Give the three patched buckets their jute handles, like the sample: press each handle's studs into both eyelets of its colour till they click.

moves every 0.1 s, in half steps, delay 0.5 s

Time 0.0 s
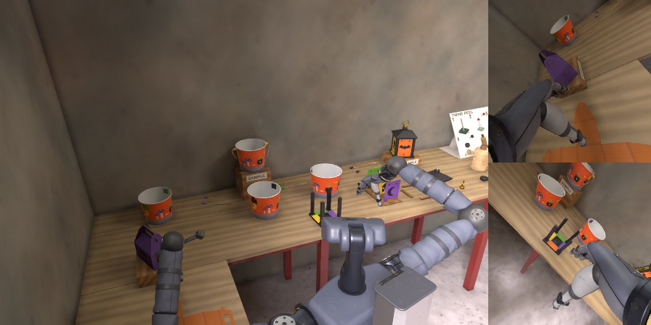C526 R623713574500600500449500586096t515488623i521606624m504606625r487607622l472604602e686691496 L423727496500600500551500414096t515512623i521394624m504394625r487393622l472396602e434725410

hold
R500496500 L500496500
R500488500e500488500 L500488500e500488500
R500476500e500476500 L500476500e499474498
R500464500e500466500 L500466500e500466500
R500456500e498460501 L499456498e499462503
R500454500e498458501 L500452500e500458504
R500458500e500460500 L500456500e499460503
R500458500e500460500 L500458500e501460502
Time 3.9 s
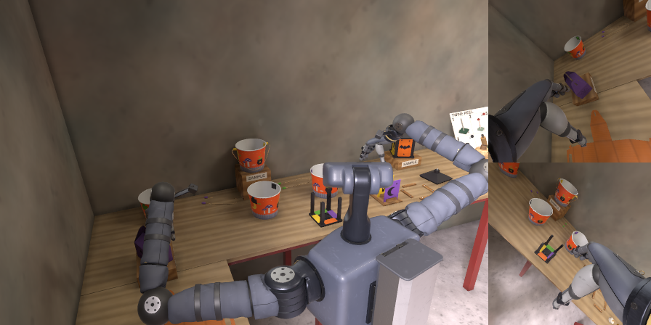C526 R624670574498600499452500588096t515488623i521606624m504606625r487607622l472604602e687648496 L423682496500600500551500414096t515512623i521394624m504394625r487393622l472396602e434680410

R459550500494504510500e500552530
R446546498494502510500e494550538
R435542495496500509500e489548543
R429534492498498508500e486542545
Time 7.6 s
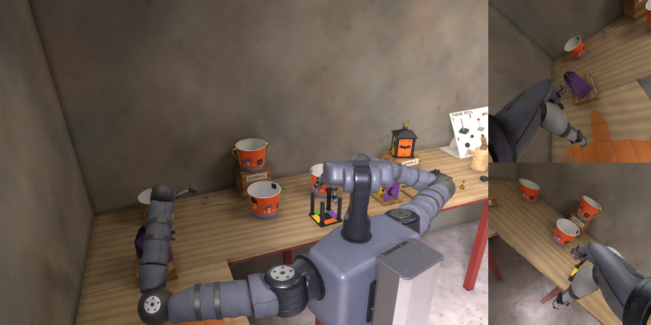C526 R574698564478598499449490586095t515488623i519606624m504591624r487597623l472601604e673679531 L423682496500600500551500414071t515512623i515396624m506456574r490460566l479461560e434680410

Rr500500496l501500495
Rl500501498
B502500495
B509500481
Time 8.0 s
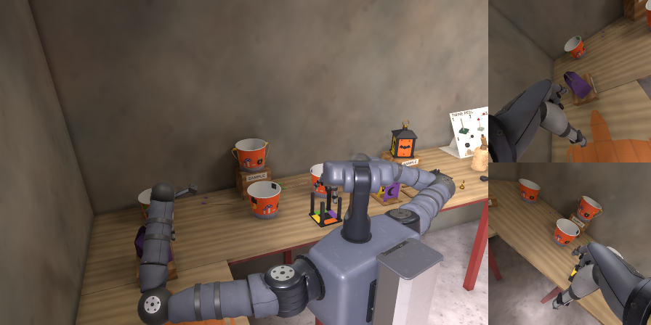C526 R574698564478598499450490586072t515488623i515605624m506544579r490540572l479538568e673679531 L423682496500600500551500414071t515512623i515396624m506456574r490460567l479461560e434680410

R501500502 B517499463
L501502511 B524499448
R504504507 B528498440
B530498438
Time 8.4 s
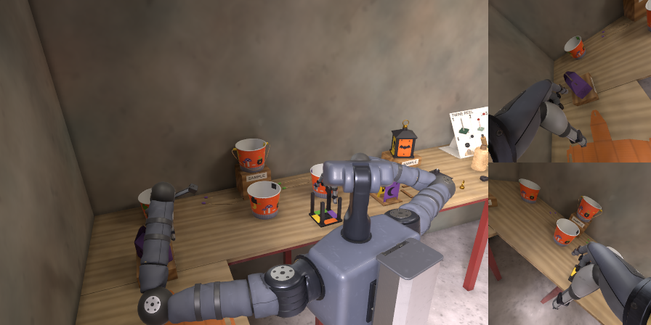C526 R574698564478598499450490586072t515488623i515605624m506544575r490540567l479539560e673679531 L423682496500600500551500414071t515512623i515396624m506456574r490460567l479461560e434680410

B528499442
B523499453
B515499465
R498498497 L499498494 B507500483
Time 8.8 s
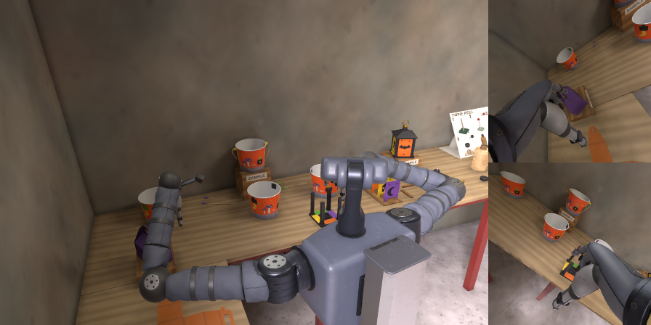C526 R586698570478598501460490591072t515488623i515605624m506544574r490540566l478539560e680679526 L429682521500600500540500408071t515512623i515396624m506456574r490460567l479461560e430680429

R498498497 L498498492 B504500502
L497498490 B509500517
B517500529
R495502507 B524501541
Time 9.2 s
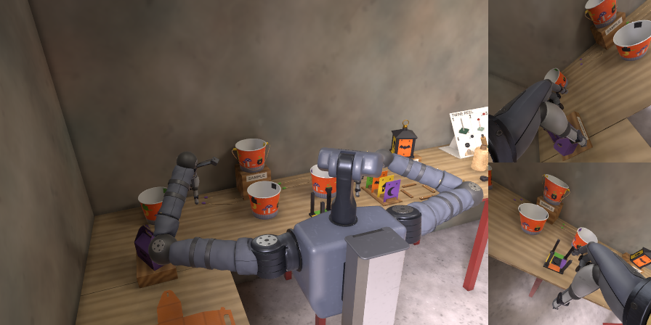C526 R605698576479598505476490597072t515488623i515605624m506544574r490540566l478539560e690679517 L441682555500600500524500403071t515512623i515396624m506456574r490460567l479461560e427680465

L496506509 B531501551
R495500503 L496502500 B536502560
B541502567
B544503572
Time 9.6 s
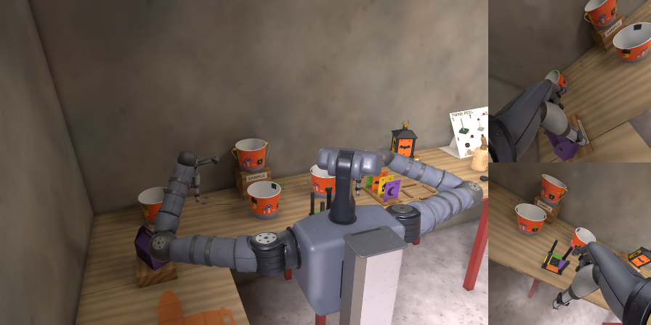C526 R602697579478597505475489596072t515488623i515605624m506544574r490540566l478539560e690679519 L439681554500600500526500403071t515512623i515396624m506456574r490460567l479461560e427680470

B546503575
L498502501 B546503577
B546503575
B544503572
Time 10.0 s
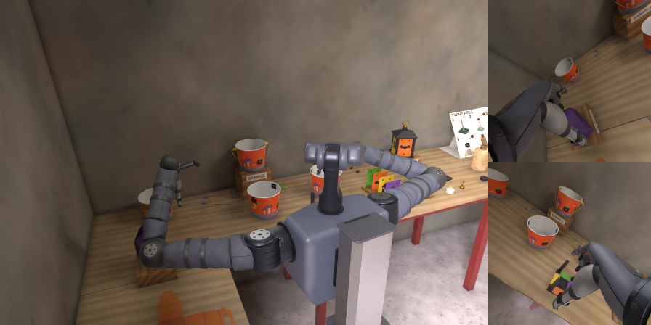C526 R576698597478598501459490591072t515488623i515605624m506544574r490540566l478539560e674679549 L419682546500600500541500409071t515512623i515396624m506456574r490460567l479461560e421680461

B540503566
B536502558
B531502549
B524501539
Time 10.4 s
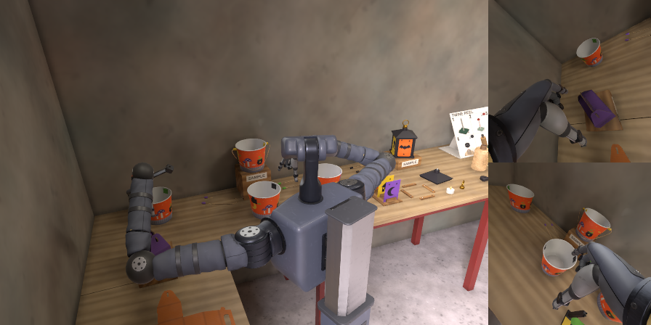C526 R535698615478598496440490579072t515488623i515605624m506544574r490540566l478539560e642679589 L394682529500600500561500420071t515512623i515396624m506456574r490460567l479461560e415680446

L503498501 B517501527
R505498497 B509501514
R507498501 L505496502 B503501508
B500501514
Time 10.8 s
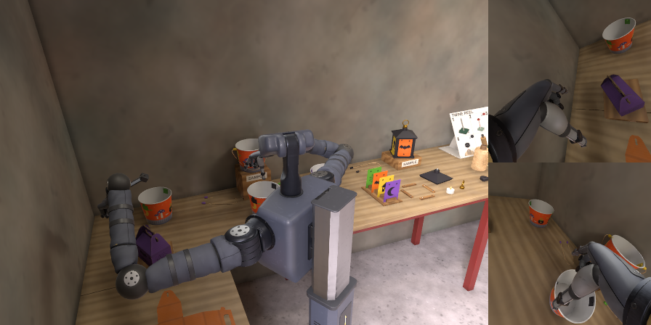C526 R497698621480598492426490566072t515488623i515605624m506544574r490540566l478539560e606679618 L375682510500600500575500434071t515512623i515396624m506456574r490460567l479461560e413680433

R503500498 B499501530
L497500495 B500501547
R494500497 B500501559
L497502495 B500501566
